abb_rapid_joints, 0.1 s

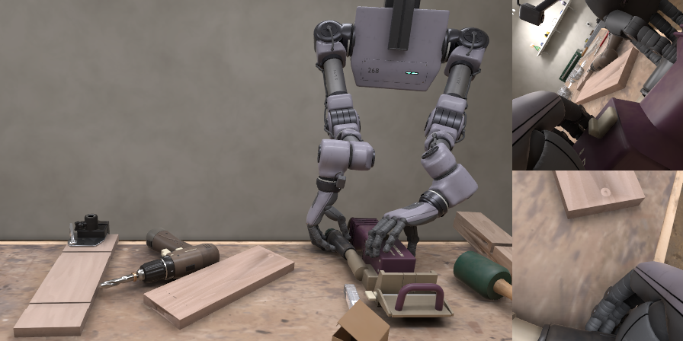R joints 37 -14 54 -12 -89 93, 605 -122 29, -1 59 -81, 10 -80 -59, 29, tips 2 20 123, 22 60 124, 5 68 126, -13 73 122, -34 76 109. L joints 44 -14 44 36 -52 -82, 698 -2 58, 39 -14 -91, -31 91 -27, 74, tips 14 -7 124, 25 -96 125, 5 -95 125, -15 -99 122, -37 -91 108. Torso joints 590. Base. Camera 1658 -129 511, -94 -19 -28, -21 98 6
T_ROB_R: MoveAbsJ [37.5,-13.7,53.5,-11.8,-88.8,93.0], vmax, fine, tool0;
T_ROB_R: g_MoveTo 29.1;
T_ROB_R: Set_thumb [2.1,19.9,123.1];
T_ROB_R: Set_index [21.7,60.4,124.1];
T_ROB_R: Set_middle [5.0,67.6,125.6];
T_ROB_R: Set_ring [-13.1,73.4,122.2];
T_ROB_R: Set_little [-34.2,76.3,109.3];
T_ROB_L: MoveAbsJ [43.9,-13.7,44.1,36.0,-52.1,-82.2], vmax, fine, tool0;
T_ROB_L: g_MoveTo 74.3;
T_ROB_L: Set_thumb [14.0,-6.6,124.3];
T_ROB_L: Set_index [25.1,-96.4,125.0];
T_ROB_L: Set_middle [5.0,-95.3,125.3];
T_ROB_L: Set_ring [-15.4,-99.0,122.2];
T_ROB_L: Set_little [-37.4,-91.4,108.1];
Set_torso [590.3];
Set_base [0.0,0.0,0.0];

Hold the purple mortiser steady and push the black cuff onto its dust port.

T_ROB_R: MoveAbsJ [38.1,-13.7,52.6,-11.2,-89.1,93.3], vmax, fine, tool0;
T_ROB_R: g_MoveTo 14.7;
T_ROB_R: Set_thumb [24.0,83.2,86.6];
T_ROB_R: Set_index [19.3,32.6,109.5];
T_ROB_R: Set_middle [5.0,47.7,117.5];
T_ROB_R: Set_ring [-12.1,63.3,119.6];
T_ROB_R: Set_little [-34.0,71.6,109.4];
T_ROB_L: MoveAbsJ [43.8,-13.3,44.0,37.3,-52.2,-83.5], vmax, fine, tool0;
T_ROB_L: g_MoveTo 59.5;
T_ROB_L: Set_thumb [21.6,-70.0,98.4];
T_ROB_L: Set_index [23.1,-65.5,126.0];
T_ROB_L: Set_middle [5.0,-76.3,123.4];
T_ROB_L: Set_ring [-14.7,-90.7,123.5];
T_ROB_L: Set_little [-37.7,-91.7,108.7];
